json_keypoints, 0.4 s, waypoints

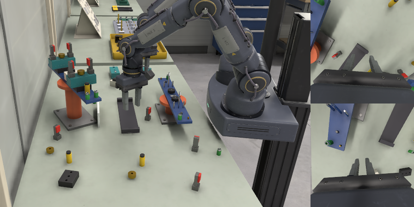R 472 -139 971, 0 0 -100, 78 63 0, 19. L 472 211 972, 0 0 -100, 69 73 0, 44. Base. Camera 305 1297 1536, 7 -89 -45, -99 -10 4
{"right": {"points": [472.3, -138.9, 1091.3, 457.3, -151.3, 971.3, 487.3, -126.9, 971.3]}, "left": {"points": [471.5, 211.2, 1091.8, 493.5, 234.4, 971.8, 449.7, 188.2, 971.7]}, "base": [0.0, 0.0, 0.000]}

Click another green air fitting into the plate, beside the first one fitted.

{"right": {"points": [472.7, -138.5, 1091.0, 457.6, -151.0, 971.1, 487.7, -126.5, 971.0]}, "left": {"points": [471.7, 211.6, 1091.4, 493.7, 234.7, 971.4, 449.8, 188.6, 971.4]}, "base": [-1.1, -4.4, 0.041]}
